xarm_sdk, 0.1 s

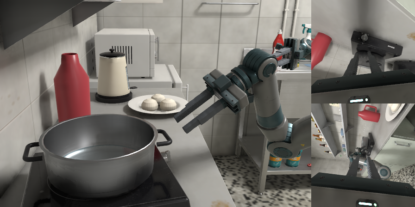R 538 -47 1082, 10 99 -10, -1 -10 -99, 28. L 538 528 990, 44 69 -57, -89 27 -36, 34. Camera 95 1126 1287, 64 -70 -31, -74 -67 1
right.set_servo_cartesian([537.9, -46.7, 1082.4, -95.9, 0.0, -5.7])
right.set_gripper_position(184)
left.set_servo_cartesian([538.3, 528.2, 989.9, -147.8, 47.7, -82.0])
left.set_gripper_position(227)

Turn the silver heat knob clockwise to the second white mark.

right.set_servo_cartesian([537.9, -46.5, 1082.4, -96.0, 0.0, -5.7])
left.set_servo_cartesian([538.2, 520.4, 954.8, -157.0, 57.6, -94.9])
